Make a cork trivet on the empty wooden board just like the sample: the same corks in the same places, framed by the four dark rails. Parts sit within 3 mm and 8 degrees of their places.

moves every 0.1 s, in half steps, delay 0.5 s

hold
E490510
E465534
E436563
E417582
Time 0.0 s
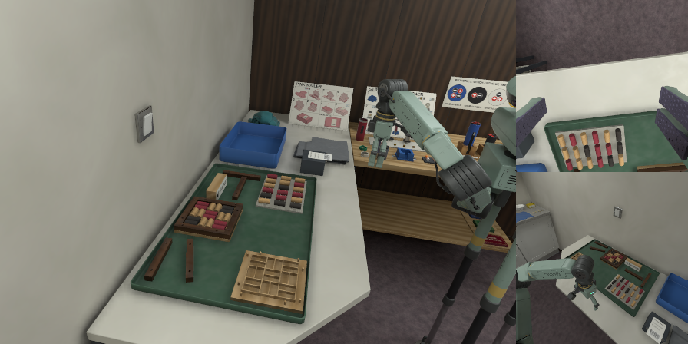C528 R613622524500600500469500405120e642597447

E420580
E444556
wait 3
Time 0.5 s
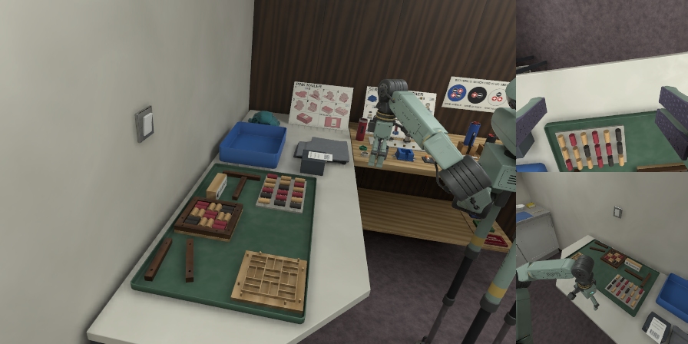C528 R613622524500600500469500405120e642597447

hold
hold
hold
hold
B503503501
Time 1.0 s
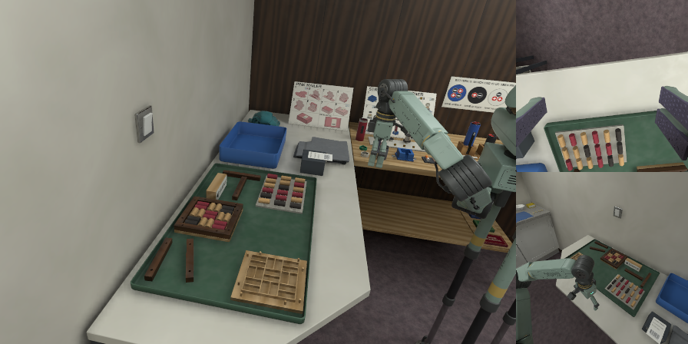C528 R613622524500600500469500405120e642597447

B509507502
B516513504
B523519506
B529525508
B534529509
B540533510
B544537511
B547540512
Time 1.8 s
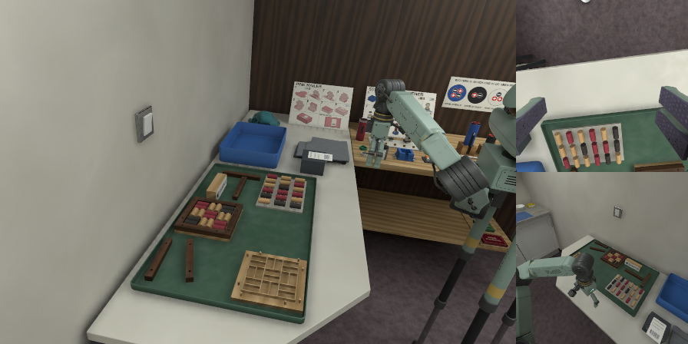C528 R608622522500600500469500405120e638597445

B548541513
B550542514
B551543514
B550542513
B549541512
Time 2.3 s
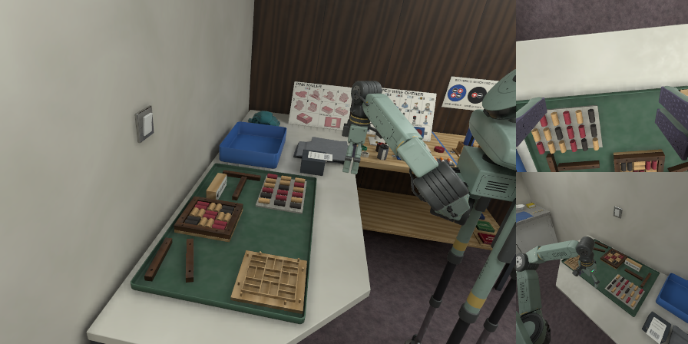C528 R584621507500600500473500404120e616597431

B547540512
B543537512
B540533511
B535529509
B528524507
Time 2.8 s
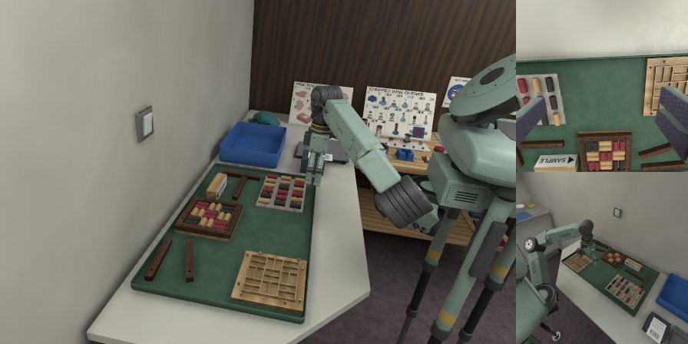C528 R550622485500600500478500403120e587597411

B522519506
B516513504
B510508502
hold
hold
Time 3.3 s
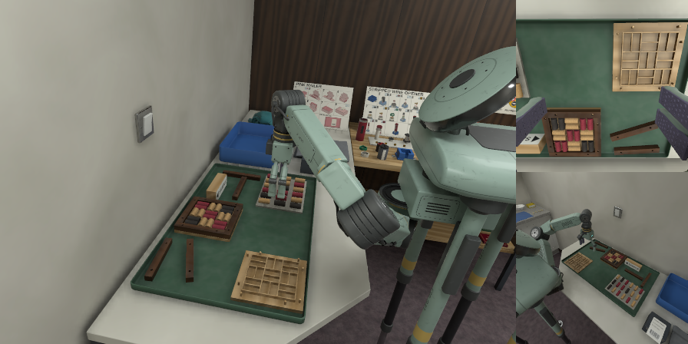C528 R523622465500600500482500402120e563597393

hold
hold
hold
R481500497500478500460
R459500497500456500460
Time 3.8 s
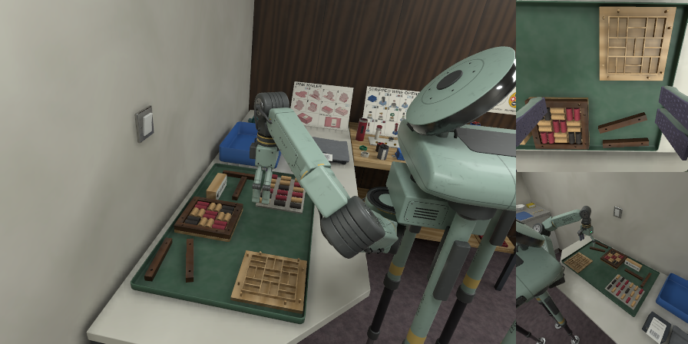C528 R514622459500600500483500401120e555597387

R434500495500448500460
R417500492500448500460e468500526
R407500492500446500460e458506530
R405502492500446502460
R410504494500448502460
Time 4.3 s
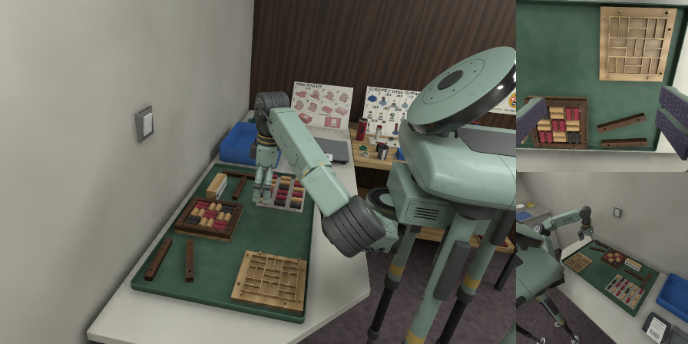C528 R513622459500600500489500401120e555596387

R409510492500448502460e454516537
R413526493498448502461e453526531
R422542493498448502500
R432556494498446502500
R442570496500446502500
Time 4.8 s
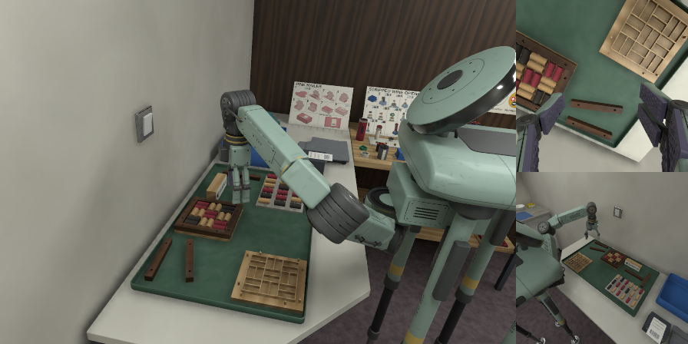C528 R491622457501600500538500407082e548594395

R455580498500448502500
R465588498500446502500
R475590498500446502500
R483590497500448502500
R490584500500448502500
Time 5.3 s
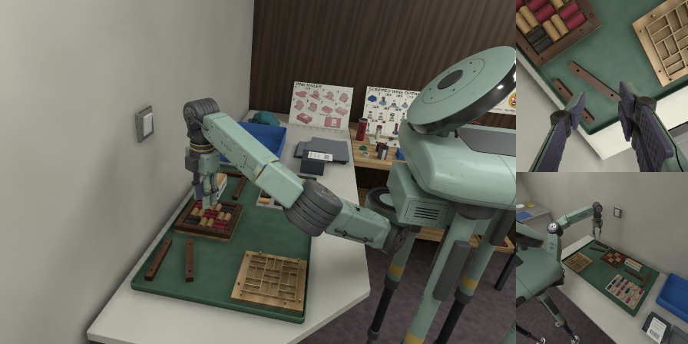C528 R470630455501600500577499437036e537598403

R494576501500448500500
R498560500500452500500e496526489
R500540500500462502500e494532487
R500520500500478502500
R500506500
